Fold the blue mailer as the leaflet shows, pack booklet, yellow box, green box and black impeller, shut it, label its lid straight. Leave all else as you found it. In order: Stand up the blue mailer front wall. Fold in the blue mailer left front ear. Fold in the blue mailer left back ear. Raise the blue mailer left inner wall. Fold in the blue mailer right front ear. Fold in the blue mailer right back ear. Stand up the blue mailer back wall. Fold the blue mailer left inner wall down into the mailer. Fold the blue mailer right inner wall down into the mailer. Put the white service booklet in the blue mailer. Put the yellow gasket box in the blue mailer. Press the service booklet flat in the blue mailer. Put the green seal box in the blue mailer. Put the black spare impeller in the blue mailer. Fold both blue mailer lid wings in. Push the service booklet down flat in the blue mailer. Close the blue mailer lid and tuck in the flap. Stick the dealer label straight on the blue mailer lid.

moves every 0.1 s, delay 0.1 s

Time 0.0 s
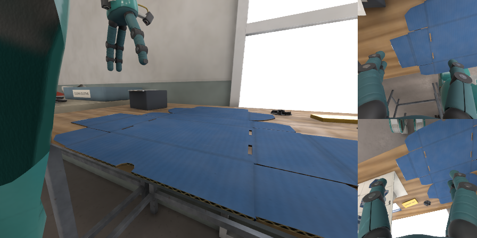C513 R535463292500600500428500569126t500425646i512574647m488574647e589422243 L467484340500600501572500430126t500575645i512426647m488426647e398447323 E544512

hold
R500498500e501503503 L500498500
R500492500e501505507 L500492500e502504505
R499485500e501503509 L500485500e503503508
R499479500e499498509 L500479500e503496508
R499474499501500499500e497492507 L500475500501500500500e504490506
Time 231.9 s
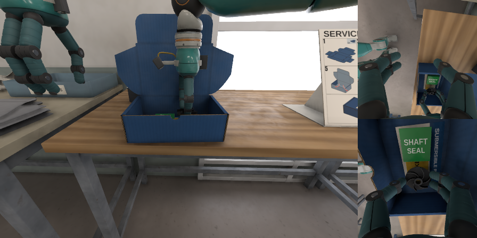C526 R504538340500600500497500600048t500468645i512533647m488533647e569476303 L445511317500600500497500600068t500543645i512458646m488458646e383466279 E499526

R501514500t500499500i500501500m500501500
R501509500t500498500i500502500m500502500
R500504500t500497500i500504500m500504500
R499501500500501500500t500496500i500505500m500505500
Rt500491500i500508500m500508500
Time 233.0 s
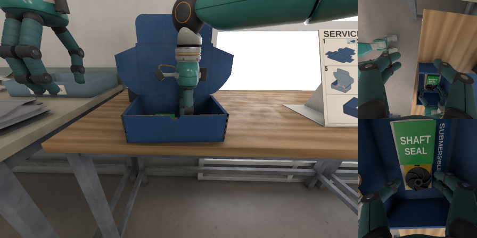C526 R504543340500600500498500600068t500457645i512542647m488542647e569478303 L445511317500600500497500600068t500543645i512458646m488458646e383467279 E499526

R500492500t500506500i500496500m500496500 L501495506502516498500t500494500i500505500m500505500
R500482500t500501500i500499500m500499500 L502491511503528496500t500499500i500501500m500501500
R500472500t500504500i500496500m500496500 L503488515504538494500t500496500i500504500m500504500
R501464500m500497500 L503487518506544494500t500498500m500503500
R503460500500499502500i500498500m500498500 L502486519508546494500t500497500m500502500
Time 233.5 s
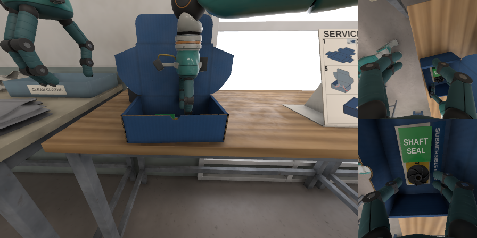C526 R504533340500600500498500600062t500460645i512539647m488540647e570473303 L446507323508600503543494590060t500539645i512461646m488461646e383466279 E499526

R511460501500499507500t500507499i500495499m500495499 L502487520509547494500t500497500i500503500m500503500
R521460501500499514500t500505500i500495500m500495500 L502488520511549495500i500502500m500502500
R533463501501498521500i500495500m500495500e559494483 L503489521512548495500t500494499i500504500m500505500
R541464502501497527500i500499500m500499500 L503489522514548496500t500495500i500505500m500505500
R544466502501497530500t500505499i500496499m500496499 L503490522516547497500t500496500i500505500m500505500
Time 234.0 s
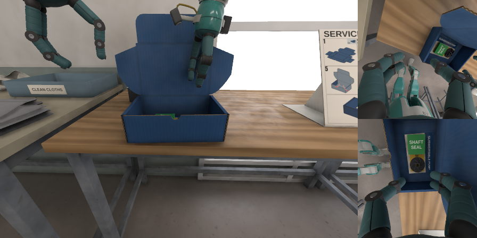C526 R515511340475597501495498600050t500467645i512533646m488534647e594468297 L448500334523597508595476521051t500534645i512465646m488465646e384468280 E499526

R544466502501497530500t500505500i500495500m500495500 L502490522517547497500t500496500i500505500m500505500
R542467504502497530500 L501490522518547497500t500497500i500505500m500505500
R536468507502497530500t500504501i500496501m500496501 L501490522520546498500t500497500i500502500m500502500
R523472516502498530500i500496500m500496500 L501491522521544499500t500498500i500503500m500503500
R509475526503498529500t500503500i500498500 L501493522522543499500t500498500
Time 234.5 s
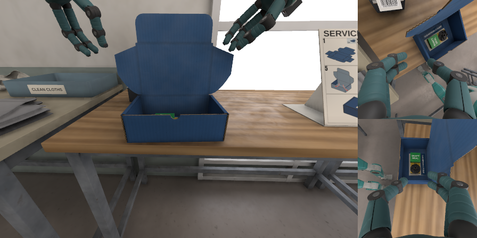C526 R535492343427568502493491599039t500472646i512528647m488529647e615475281 L449494346537592514573480435040t500529645i512471646m488471646e387470283 E499526

R495479534503498528500i500497500m500497500 L500495522522542499500t500495499i500504499m500504499
R487483537502499526500t500503499m500498500 L499497521522538500500t500500501i500501500m500500501
R488488529502499520500t500506498i500496499m500496499 L500498516518529500500t500497500i500503500m500502500
R492492518502500512500t500502500i500499500m500499500 L500499510512518500500t500499501m500502501
R496496508t500498501m500499500 L500499505506509500500t500497499m500502499
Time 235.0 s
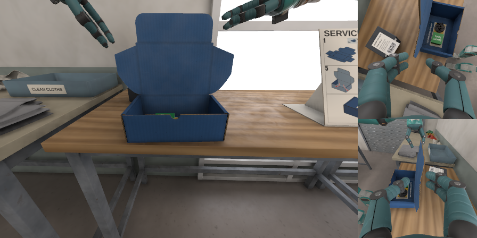C526 R532481359405530502497484599029t500478644i512524646m488524646e603484289 L450492356549585518517511402034t500526645i512475646m488474647e390472285 E499526

R499499502500500501500t500497501 L500500501t500499500m500502500
Lt500501500
Lt500501500
R499500500
R496501500t500504499i500497499m500498499 L501503500t500496499i500502499m500502499
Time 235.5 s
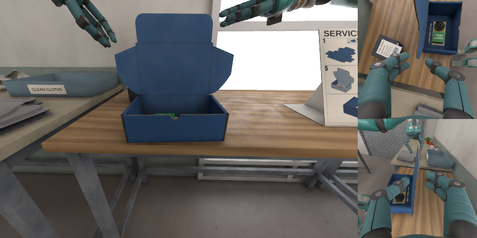C526 R531481361404527502497483599032t500475645i512524646m488524646e602484289 L450492357550585518512514402031t500525645i512476646m488476647e390472285 E499526

R491503499t500503500i500497500m500497500e500500500 L504507501t500497500i500503500m500503500
R485505499t500501500i500499500m500499500e498502500 L507512501t500496499m500503499
R480506499t500506498i500495499m500495499e495504501 L510516501t500490497i500508498m500508498
R477507498499500500500t500503500i500498500m500498500 L511518501t500497501i500504501m500504501
R478508498t500504501i500496501m500496501 L510518501t500498502i500503501m500503501
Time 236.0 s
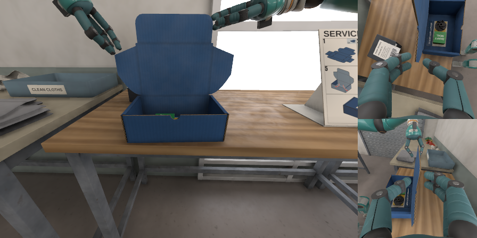C526 R523484360404528502497484599022t500481644i512520646m488520646e600486290 L454499358550585518512514402017t500517643i512482645m488482645e391476285 E499526

R484506499i500497501m500497501 L507513502t500500502i500502501m500502501
R491503500t500503500i500496500m500496500 L505508501t500496500i500505500m500505500
Rt500505500i500495500m500495500 Lt500495500i500505500m500505500
R499500500t500505500i500495500m500495500 L501501500i500505500m500505500
Rt500504500i500495500m500495500 L500500500t500495499i500503499m500503499
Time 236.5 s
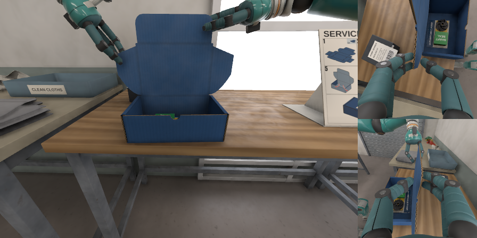C526 R518485360404528502497484599012t500485645i512515647m488515647e598488291 L456503358549585518512514402009t500514646i512487647m488487647e392478286 E499526

Rt500503499i500497499m500497499 Lt500490496i500507497m500507497
Rt500508497i500493498m500493498 Lt500498499i500502499m500502499
Rt500502499i500498499m500498499 Lt500496498i500504499m500504499
Rt500508497i500493498m500494498 Lt500489495i500509497m500509497
R500500499502500500500t500514493i500488495m500489496 Lt500481489i500515493m500515493
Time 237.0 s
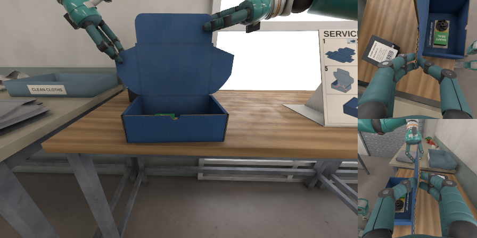C526 R518485360404528502497484599002t500491644i512511646m488509645e598487291 L456503358550585518512514402000t500508643i512492645m488491645e392478286 E499526

R500501495508500501500t500520489i500483492m500485493 L500500498500499500500
R501501491515500501500m500488494 L500500496500497500500t500482490i500515493m500515493
R501502486525500501500i500482492m500488494 L500499494500495499500
R501504483533500501500t500518490 L500499493500494499500
R501506482539500501500e518525475 L500500494500495499500i500513494
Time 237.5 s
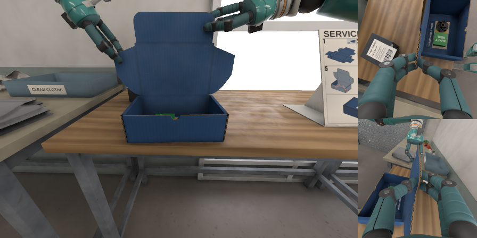C526 R518486355403524511498451587000t500493643i512511646m488505644e605495284 L456503356549585521519514403000t500507643i512493644m488492645e390478284 E499526

R500509483542499501500i500481491m500489495e513528475 L500500495500496500500
R500512486544499501500
R500515489545500501500i500478489m500491495
R500518492546500501500
R500519494547499500500
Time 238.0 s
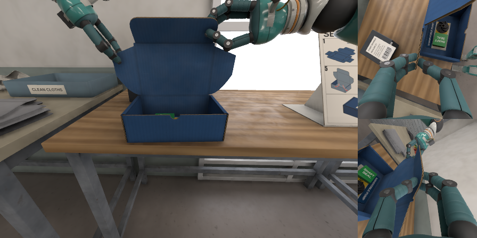C526 R518490348403506524500403524000t500494643i512512646m488505644e606513271 L456503355548585523522514403000t500507643i512494644m488492645e388479283 E499526

R500520497546500500500
R500519499544500501500e472532487
R499517501537500501500e475522493
R499512502525499500500e481513498
R499504501500499499500e498500500
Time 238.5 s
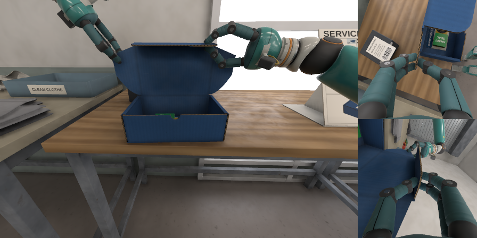C526 R518498347403488522501410455000t500494643i512511646m488506644e593528265 L456503355548585523522514403000t500507643i512494645m488492645e389478283 E499526

R500496499475500499500t500517491m500488495e517487502
R500490499460500499500e529476506
R500488500454500498500t500513494i500485494m500490496
R500487502456500498500t500505498i500496499m500496499
R500488502461501499500t500500499i500502500m500500499
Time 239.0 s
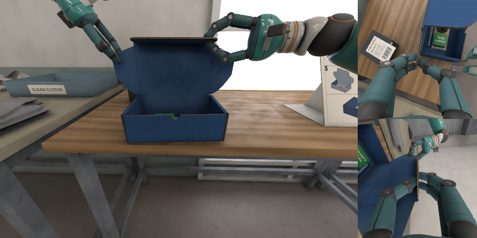C526 R518493347403506524499402520000t500493644i512509646m488508645e605515270 L456503355548585523522514403000t500507643i512494645m488492645e388478283 E499526

R500493502474501500500t500498499i500504500m500501499
R500497501486500500500t500497499i500504500m500502499
R500499500494500500500t500496500i500504500m500502500
Rt500497500
Rm500501499
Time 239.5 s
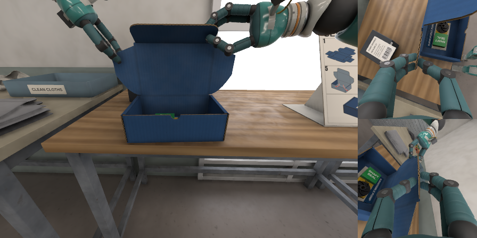C526 R518491347403512522499411545007t500489643i512514646m488512645e608509272 L456503355548585523522514403000t500507643i512494645m488492645e388478283 E499526

Rm500500499
hold
hold
R500499500499500500500 Lm500516492
R500499500498500500500m500498500
R501499500498500500500
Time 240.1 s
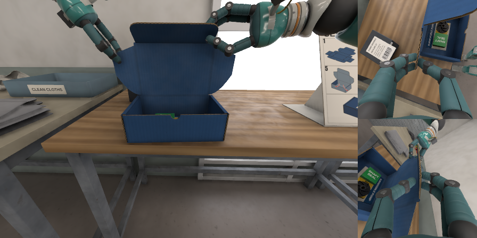C526 R518491347403512522499411546008t500488643i512515646m488513644e608508272 L456503355548585523522514403000t500507643i512494645m488492645e389478283 E499526

R502499500497500500500
R505498500497500499500m500498499
R510497499497500499500
R520495496497500500500m500498499
R529495494495500500500e517491488
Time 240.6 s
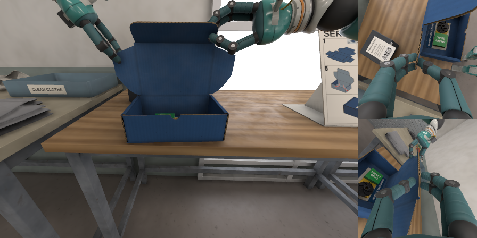C526 R522490347403514522499414551008t500488643i512515646m488512644e611506271 L456503355548585523522514403000t500507643i512494645m488492645e389478283 E499526

R531495494487503500500e521485487
R527495496478506500500t500497501m500502501e521480488
R520498499467510501500t500496502i500501501m500504502e521474491
R515499501459514502500t500495502m500505502e521467493
R513499502454518502500
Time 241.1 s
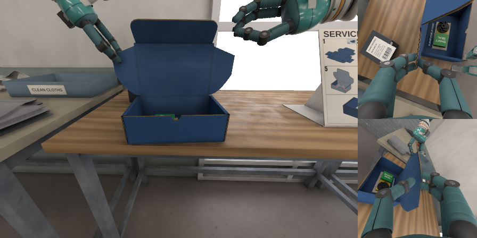C526 R535488345406523525507441580011t500486644i512515646m488513645e622494266 L456503355548585523522514403000t500507643i512493645m488492645e389479283 E499526

R513498502453520503500t500496501i500502500m500504501
R512500502454522504500i500502500
R512500501456524505500
R512499502457526505500
R512499502457528506500
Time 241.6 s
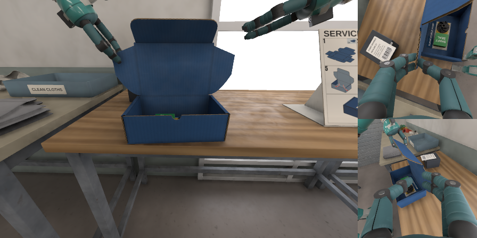C526 R542488346416542534545520587019t500481645i512518647m488517646e629474263 L456503355548585523522514403000t500507643i512493645m488492645e389478283 E499526

R512500502458530507500e503465496
R513500502459531508500
R512499502463531508500
R511501502469528506500
R507500502484515499500
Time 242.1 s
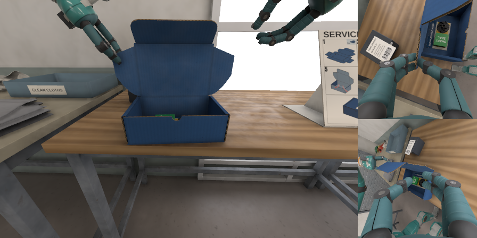C526 R549489347429559539569570518019t500481645i512518647m488518647e630460261 L456503355548585523522514403000t500507643i512493645m488492645e389479283 E499526

R504501503500499491500
R500502503515482484500
R497501503526469480500t500498500i500502500m500503500
R497501503530464479500
R497502504529464479500t500498500m500502500
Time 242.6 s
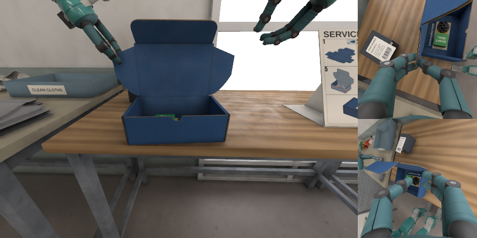C526 R550490349436568536576546546021t500480646i512519647m488519647e627462266 L456503355548585523522514403000t500507643i512493645m488492645e389479283 E499526

R497502504529463480500
R496501504530461480500e493505511
R497502503530461480500e494504509
R497501503529462481500 Lt500483491m500516492
R497501503528461482500
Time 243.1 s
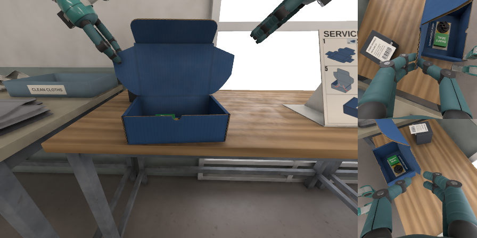C526 R548491351439573531528483594024t500479646i512520647m488520647e623465272 L456503355548585523522514403000t500507643i512493645m488492645e389478283 E499526

R496502504528459482500
R496502504529458483500
R497501503529458483500e492503510
R497501503527459484500
R497501503527459485500t500498500i500502500m500502500
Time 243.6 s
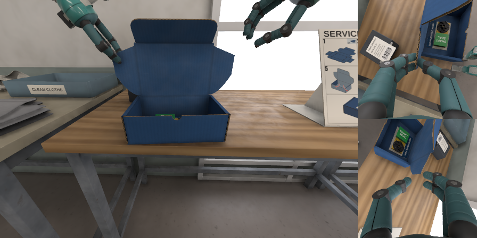C526 R547491353441577525450441563024t500479646i512520647m488520647e618468278 L456503355548585523522514403000t500507643i512493645m488492645e388478283 E499526

R496502504527458486500
R496502503527457486500
R497502504527456486500e490500510
R497502504526456487500
R496501503526456488500
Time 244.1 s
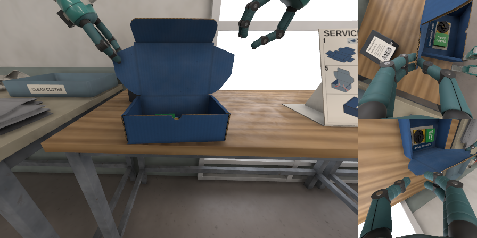C526 R545492354444581519417449475027t500477646i512522647m488522647e613469283 L456503355548585523522514403000t500507643i512493645m488492645e388478283 E499526

R497501503525456489500
R497502503525455489500
R497502504525455489500t500499500i500501500m500501500
R497501504524457491500e490498508
R496501503521460492500t500499500e491497506
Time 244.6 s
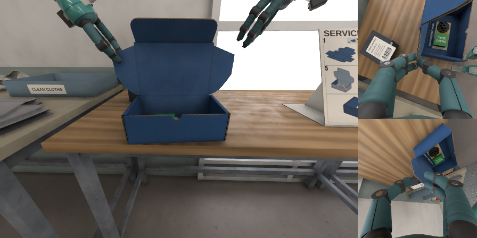C526 R543493356448584513464492407028t500477646i512522647m488522647e607471288 L456503355548585523522514403000t500507643i512493645m488492645e389478283 E499526

R498501502516470494500
R498501501510481497500
R500501501505491498500
R500500500501497499500
hold
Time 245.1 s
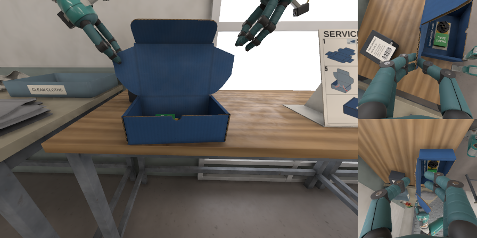C526 R542494357450586510504514401029t500476646i512522647m488523647e605471290 L456503355548585523522514403000t500507643i512493645m488492645e389479283 E499526

R500500500
R500501500t500501500i500499500
R498503501t500504499i500496499m500497499
R496507502t500504500i500496500m500496500
R492513504500499500500t500503499i500497499m500498499
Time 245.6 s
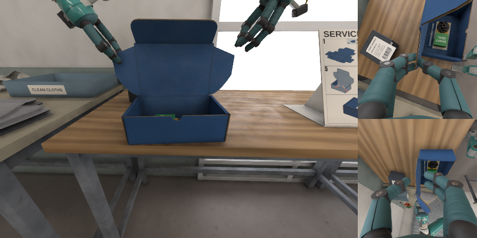C526 R541495357450586510504514401024t500479645i512520647m488521646e604471290 L456503355548585523522514403000t500507643i512493645m488492645e389479283 E499526

R489518505500498500500t500506498i500495498m500495499
R488519505500498500500t500504500i500496500m500496500
R490517505
R493511503t500502501i500498501m500497501
R496505501t500503501i500497501m500496501
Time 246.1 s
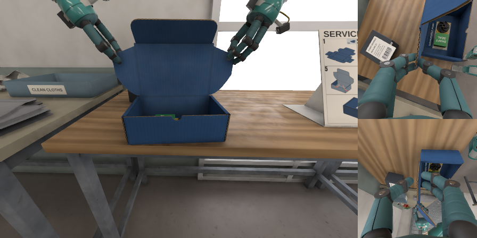C526 R536504359450586508506513401015t500484645i512515646m488516646e600476292 L456503355548585523522514403000t500507643i512493645m488492645e389478283 E499526

R499502500t500502500i500498500m500499500
R500501500500499500500t500507498i500494498m500495498
Rt500501500i500499500m500498500
Rt500502500i500497500m500496500
Rt500501500i500499500m500499500 Li500514493
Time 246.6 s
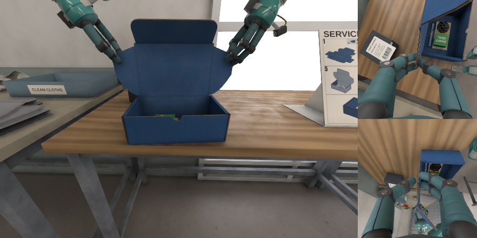C526 R536505360450586508507513401006t500488645i512512646m488511646e600476292 L456503355548585523522514403000t500507643i512493645m488492645e389479283 E499526

Rt500501500i500498500m500498500
Rt500503499i500497499m500497499
Rt500507497i500494498m500494498
Rt500511495i500490496m500491496
Rt500512495i500490496m500491497
Rm500492497
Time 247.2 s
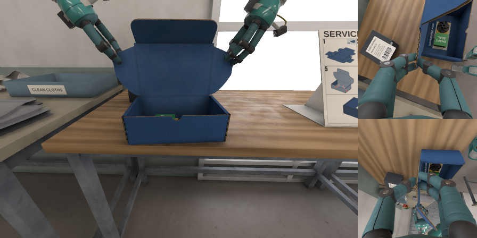C526 R536505360450586508507513401000t500492644i512509646m488507645e600476292 L456503355548585523522514403000t500507643i512493645m488492645e389479283 E499526

Ri500490496
Rt500511495m500492497
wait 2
R500500498499506500500 L501500497497494499500t500486493i500512494m500514493
R499500494497514500500 L503500492494486499500t500488494i500511495m500513494
R497500489494526501500 L506499486492475498500t500489495i500510495m500512494
R495500485491537502500e518499488 L509499482491465498500i500509496m500512495
R492500483493541502500m500491496e518495488 L513500483493461498500t500490496m500512495
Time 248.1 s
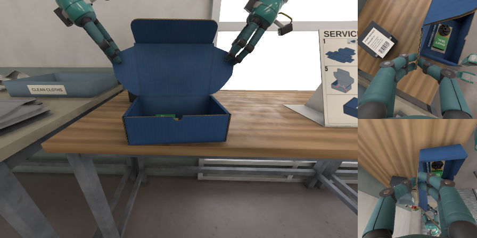C526 R535505357453587516478507403000t500492644i512507646m488508646e606476288 L457503351543586528548505412000t500507644i512494645m488491645e386477280 E499526

R489500483495542502500 L516500485497460499500t500491496i500507497m500512495
R486501484498542502500e502501498 L518500487499460499500m500511495
R484501486499542501500e491503506 L520501490500460499500
R481501489500543501500 L520501493500459500500
R480501491501544501500 L520502495502459500500
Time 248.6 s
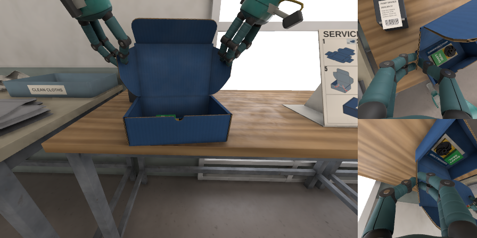C526 R530504349474587542416500446000t500492644i512507645m488508646e605475289 L464503344516587547595500469000t500507644i512493645m488492645e394476287 E499526

R481503491504541501500 L518505492507465499500
R483506489508536502500 L515509487513474499500m500510496e522498513
R488511485515525502500 L509515482519485500500e508493505
R494515480522512502500 L504520479524494501500e499495500
R499519478527504502500 L501525478527499501500e499498500
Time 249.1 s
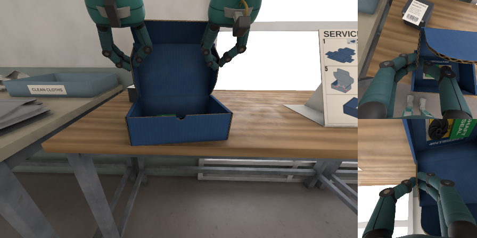C526 R523508343502577564400499504000t500492644i512507646m488508646e594481295 L471506338490573568599498516000t500507644i512493645m488492645e403474293 E499526

R501522479528500502500e508535487 L500527480527501501500e506499504
R500519484522499501500e505532488 L500524485521501501500e515489509
R500512491515499501500 L501518491513501501500e525470513
R500509494512500500500 L500514494510501502500e537453515
R501510495511500500500 L498513495509501502500e548453513
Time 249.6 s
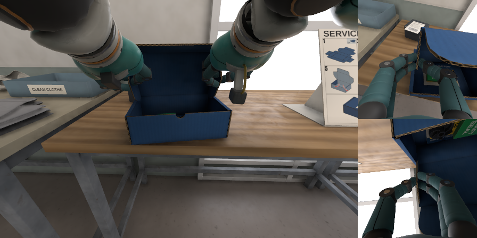C526 R523516334500547589400494504000t500492644i512507646m488508645e597494289 L472515330490541591599494514000t500507644i512493645m488492645e413462298 E499526

R501509495510499500500 L497512497509500502500e553462511
R501511495510499500500 L497512497510500502500e553480508
R501513495513499500500 L497513497511500502500e552493506
R501515495515499499500 L498515497512500502500e556504503
R501517494515499499500t500508496i500495498m500493497 L498515497512500502500t500493497i500505498m500506497e568503498
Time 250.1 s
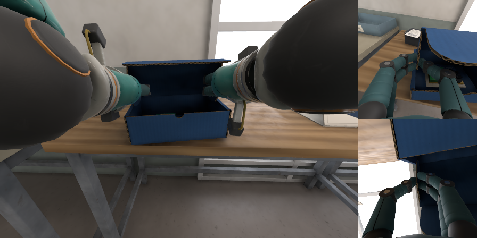C526 R523522331499526597400494501000t500492644i512507646m488508646e598502285 L471521328491522597599494511000t500508644i512493645m488492645e442453302 E499526

R500512496512499500500t500502499i500499499m500498499 L498510498509500502500t500498499i500501499m500502499e559500494
R500507497507500500500t500499500i500501500m500501500 L499505499505500501500t500501500i500499500m500499500e537500494
R500503499503500501500t500498500i500502500m500502500 L499502500502500501500t500502500i500498500m500498500e519498496
Rt500497500i500504500m500503500 Lt500503500i500496500m500497500e514497496
R500500500t500496500i500506500m500505500 L500499500500500501500t500504500i500495500m500496500
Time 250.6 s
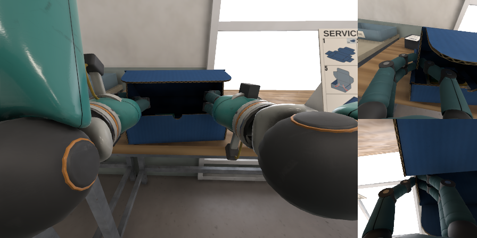C526 R524526330498511599400494499002t500489645i512508646m488510646e597506283 L471525326492510599599495509002t500510644i512492645m488490645e461452299 E499526

Rt500494500i500506500m500505500 L500500500499500501500t500504500e508495497
R500499500499499499500t500495501i500505501m500505501 L499499500499500501500t500504501i500496501m500496501e510494496
R501499499499499498500 L499498499499501501500t500503501i500497502m500497501e511494495
R501498498499499498500i500502501 L500498497t500503501i500497502m500497501e509495496
R501497495499499498500t500499500 L500497494498500500500e508492496
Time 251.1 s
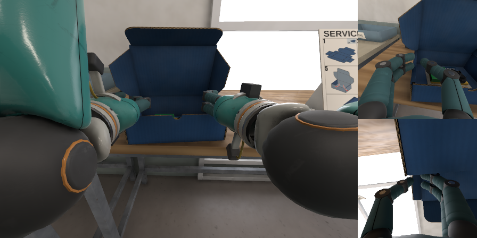C526 R524526329497512599400495498015t500483645i512515646m488516646e598505283 L471524326493512599600497508012t500516645i512486646m488486646e466449297 E499526

R501495489497499498500i500501500 L500495488497500500500i500498500e513491493
R501493484496500499500 L501492484497500500500e517487491
R501493484497500499500 L501493485497500500500m500499500e514489492
R500496489498500500500e501506496 L500496490497500500500e510492494
R500498495e501506495 L500498495
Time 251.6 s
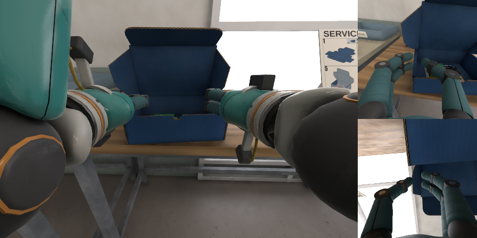C526 R524523323496517599400498497016t500483645i512516646m488516647e599505283 L471521320493517598600497507016t500517646i512484646m488484646e473444294 E499526

hold
hold
hold
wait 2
L501500501
hold
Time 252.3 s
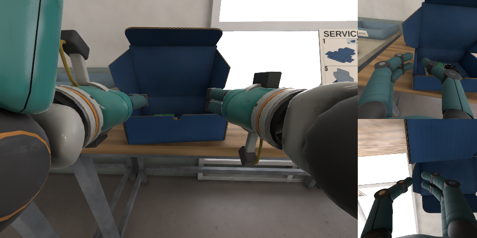C526 R524523322497517598400497497016t500483645i512516646m488516647e599506282 L471521319493518598600497508016t500517646i512483646m488484646e473443293 E499526

hold
R500499500499500500500 L499500500
R501497501498500499500 L497496501496499499500
R502495503496499499500t500498500i500502500m500503500 L495491502491497498500t500502500i500498500m500498500
R503491505492498499500 L491483504485495497500
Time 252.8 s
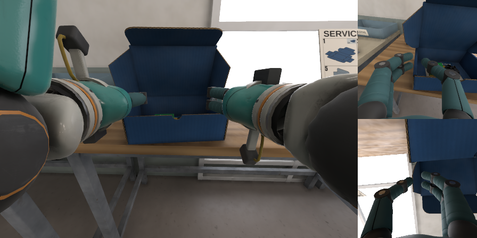C526 R525522323496520598400498497017t500482645i512516646m488516647e600504282 L470519319491524597599496510017t500517646i512483646m488483646e470437293 E499526

R504488505489498498500i500502500 L488479506481494495500t500502500e448439488
R503488504490498498500e507486502 L490482505483496496500e443451487
R502492504492499499500e506496498 L493487504487498497500e451468489
R496494502493498499500e501523487 L494490503489499499500e458477489
R497492502494497499500e495552469 L495488504490499499500e460480487
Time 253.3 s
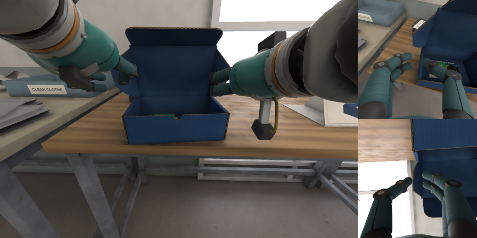C526 R525517325493536593400500493021t500481645i512518646m488519647e603503281 L466511322488550586598495517020t500519646i512482647m488482646e444415286 E499526

R505492504493499498500t500497500i500503500m500502500e487566459 L494489505490503501500t500503500i500498500m500497500e455485486
R510489507491499498500e481549470 L493489507490512505500e445489483
R508486509489497497500i500502500e487515495 L492489510492522508500t500502500i500498500m500498500e435495481
R505484511490494495500e498489512 L491492511495528511500e431505479
R504483513492491494500t500498500i500502500m500503500 L492492512498531512500t500502500i500497500m500498500e432513477
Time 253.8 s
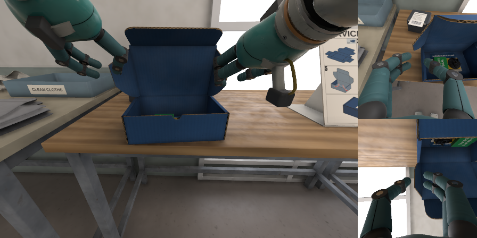C526 R528511328490553585401503486026t500478645i512521647m488521647e597519272 L462505326503562578599507490025t500522646i512480647m488479646e414411277 E499526

R503486514493489494500 L493493511499530512500e437518475
R502487512495489495500i500502500m500502500 L495493509501526510500m500498500e451518477
R501491508497492496500 L496496507502519507500e468515484
R501494505499495498500 L498497505501511504500e481510490
L499498502500505502500
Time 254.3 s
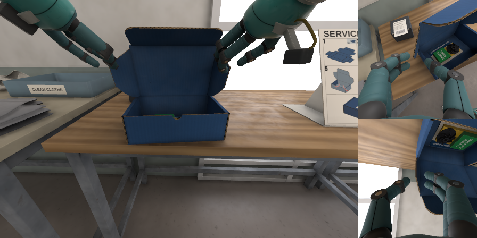C526 R529505333482560578405510470029t500476645i512523647m488523647e601511277 L460502331524564574585523453029t500524646i512477647m488477646e391418267 E499526

hold
L500500500
hold
R500501501t500501500i500499500m500498500 L500501501t500498500i500501500m500501500
R499503503t500505499i500496499m500495499 L501503504t500494498i500504499m500504499
R498505506500501500500t500502500i500498500m500498500 L503506508t500498500i500502500m500502500e499508508
